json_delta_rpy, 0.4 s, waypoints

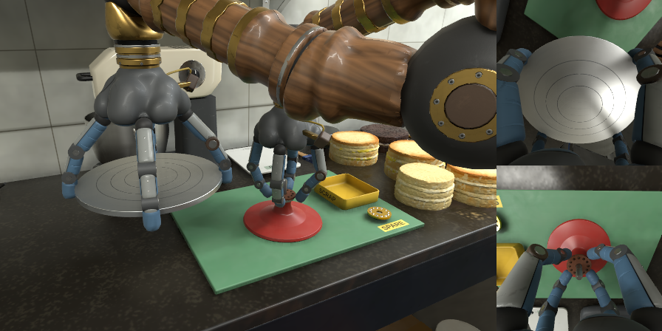R 556 273 81, 0 0 -100, 54 84 0, 47, tips 0 -33 179, 34 0 179, 0 33 179, -34 0 179. L 463 531 168, 0 0 -100, 0 -100 0, 195, tips 0 118 173, 117 0 174, 0 -117 173, -119 1 173. Base. Camera -62 509 402, 90 -23 -37, -25 -97 1

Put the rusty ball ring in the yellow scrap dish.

{"right": {"position": {"x": -0.3, "y": -0.2, "z": 0.1}, "grip": 0.15, "thumb": {"thumb_x": 0.0, "thumb_y": 8.7, "thumb_z": -3.8}, "index": {"index_x": -12.9, "index_y": 0.0, "index_z": -5.0}, "middle": {"middle_x": 0.2, "middle_y": -14.8, "middle_z": -5.9}, "ring": {"ring_x": 13.9, "ring_y": 0.0, "ring_z": -5.7}}, "left": {"position": {"x": -0.4, "y": 0.0, "z": 2.0}, "thumb": {"thumb_x": -1.0, "thumb_y": -21.0, "thumb_z": 7.0}, "index": {"index_x": -29.1, "index_y": 1.8, "index_z": 9.0}, "middle": {"middle_x": -2.5, "middle_y": 30.0, "middle_z": 9.0}, "ring": {"ring_x": 33.1, "ring_y": 1.6, "ring_z": 10.0}}, "base": {"forward": 0.0, "left": -0.1, "turn_left": 0.0}}
